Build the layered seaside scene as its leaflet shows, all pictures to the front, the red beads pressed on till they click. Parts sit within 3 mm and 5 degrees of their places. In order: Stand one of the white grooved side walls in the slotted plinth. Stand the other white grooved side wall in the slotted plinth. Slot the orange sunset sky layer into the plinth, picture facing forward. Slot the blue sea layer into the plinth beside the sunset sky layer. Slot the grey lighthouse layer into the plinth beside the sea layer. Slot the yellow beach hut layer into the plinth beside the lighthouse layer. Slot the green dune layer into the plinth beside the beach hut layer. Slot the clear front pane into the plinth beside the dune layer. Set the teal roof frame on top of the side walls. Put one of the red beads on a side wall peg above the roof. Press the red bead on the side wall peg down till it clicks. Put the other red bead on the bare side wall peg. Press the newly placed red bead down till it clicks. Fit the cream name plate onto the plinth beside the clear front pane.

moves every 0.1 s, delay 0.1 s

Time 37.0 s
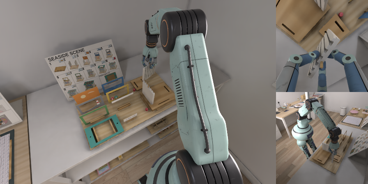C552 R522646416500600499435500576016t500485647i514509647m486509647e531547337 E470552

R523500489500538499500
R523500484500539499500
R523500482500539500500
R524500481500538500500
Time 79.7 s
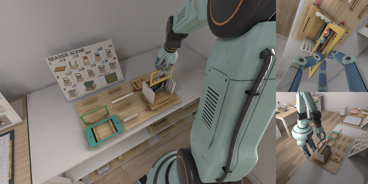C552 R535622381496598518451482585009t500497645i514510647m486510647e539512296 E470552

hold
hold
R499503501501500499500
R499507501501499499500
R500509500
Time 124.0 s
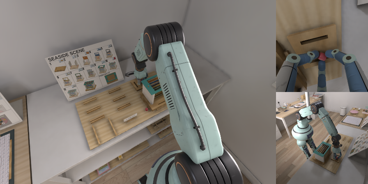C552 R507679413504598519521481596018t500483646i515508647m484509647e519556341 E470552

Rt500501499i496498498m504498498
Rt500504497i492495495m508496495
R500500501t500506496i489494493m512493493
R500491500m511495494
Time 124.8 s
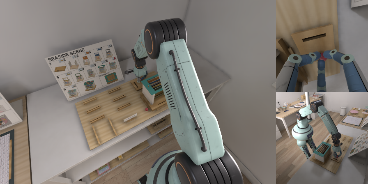C552 R505672412503599517522483596010t500488644i512505645m487505645e520552338 E470552

R462495465478506512500t500503499i490498495
R456500460475507514500
R456500459473508514500
R456501458472508513500
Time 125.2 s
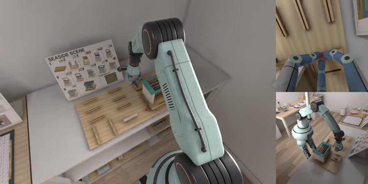C552 R490668397487598488530516594010t500488644i512506645m487506645e518553338 E470552

R455502458472507512500
R454502457471506512500
R455503458471506511500
R457504459472506510500m511498495
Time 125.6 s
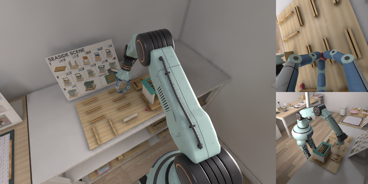C552 R472668380469585457534552578010t500488644i512506645m487506645e513564342 E470552

R460506461473505509500i489498495
R470514470479503507500
R481523481486502505500t500502499
R491525491
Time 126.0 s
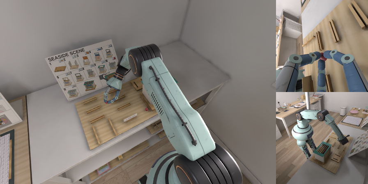C552 R453670362454555430529583547010t500488644i512506645m487506645e506579344 E470552

R497522497498501501500
R500513500
R500505500
hold
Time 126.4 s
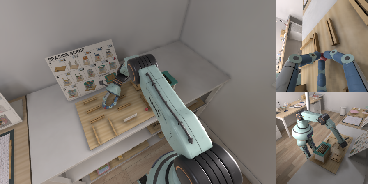C552 R450678359452550427527587541010t500488644i512506645m487506645e505589345 E470552

hold
R501504500m512498495
R501507500
R500508500
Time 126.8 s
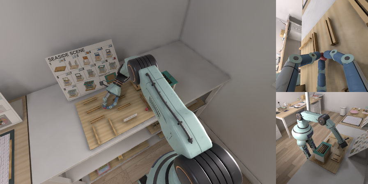C552 R450680359452550428527587541010t500488644i512506646m487506646e505589346 E470552

R500506500t500501499i488498494
R500503500
R500501500
hold
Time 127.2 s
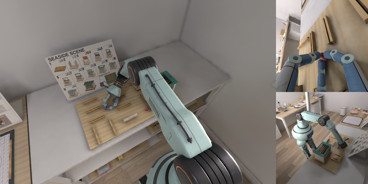C552 R450682359452550428527587541010t500488644i512506646m487506646e505592346 E470552

Rm512499494
Rt500501500i491498496m509498496
Ri497499499m503500499
Rt500499500i501501500m499501500
Rt500497500i503502500m497502500
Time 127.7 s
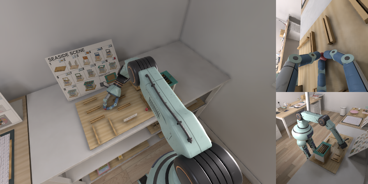C552 R450682359452550428527587541011t500488645i512506646m487506646e505592346 E470552

Rt500494500i505503500m495503500
Rt500492501i507505500m493505500
Rt500492502i506504501m494504501
Ri504503501
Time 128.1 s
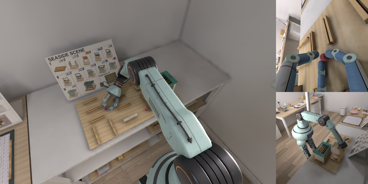C552 R450682359452550428527587541021t500482645i517509646m483509646e505592346 E470552

Rt500496501i503503501m497503501
Rm497504501
Ri503503501
Rm497504501
R501500502i502504501
R504497506i502504501m497505501
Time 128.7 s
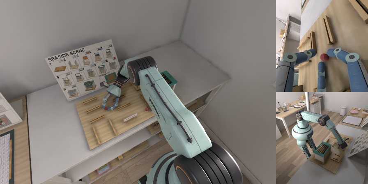C552 R450681359452550428527587542031t500476646i520511646m480510646e505591346 E470552

R506494509m498504501
R506489510i501501500m500502501
R505484508i499499500m501498500
R502480504503500498500
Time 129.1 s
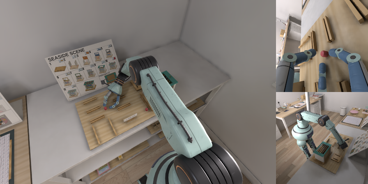C552 R452680362452550428528587541035t500476646i522514647m477515647e507591346 E470552

R500480500508500495500i499498499
R497487496514500490500
R495495493520500487500i500499500m501499500
R495499492523499485500
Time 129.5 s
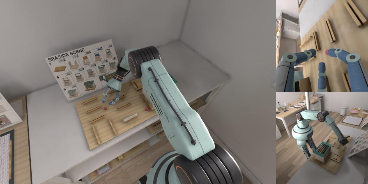C552 R452672363456562434534579551033t500476646i521512646m478513647e506577343 E470552

R495500492524499484500
R495500492524500484500
R495501492525500484500
R495501491525500484500
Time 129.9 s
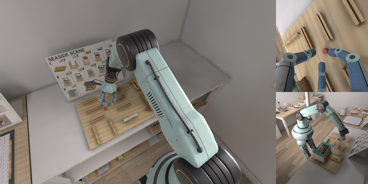C552 R451673361472586457547551572033t500476646i521512647m479512647e499557331 E470552

R494501492524500485500
R495501493519500487500
R496501495514500491500
R498501498508500495500
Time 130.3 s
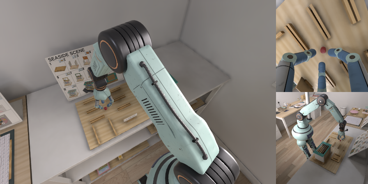C552 R450673358496600493555508583032t500476646i521512647m479512647e492547319 E470552

hold
hold
hold
R501506501t500504500i496498500m504498500
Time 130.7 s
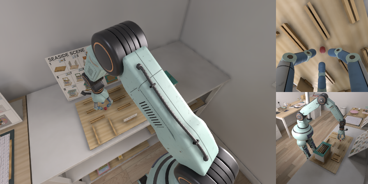C552 R449674357500600500555500584032t500476646i521512647m479512647e490546316 E470552

R501512502500501500500t500503499i495497498m505497498
R501516502t500504500i496498500m503498500
R501516501t500502499i496498498m504498498
R500513500t500501501i500500501m500500501
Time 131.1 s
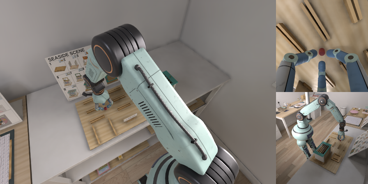C552 R450677358500600500556500583025t500479646i518510646m482510646e489549318 E470552

R500510500t500502500i497498499m504498499
R500505500t500499501i501501501m499501501
Rt500500501
R500500500t500499501
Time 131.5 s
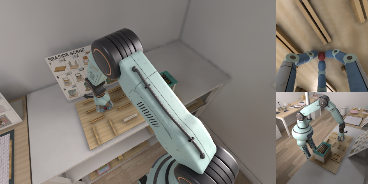C552 R450682358501600500556500583020t500481646i516509646m485509646e488552319 E470552

hold
Rt500506499i496498500m504497500
R500501500
Rt500506500i496497500m505497500
R500500500t500505500i496497500m505497500
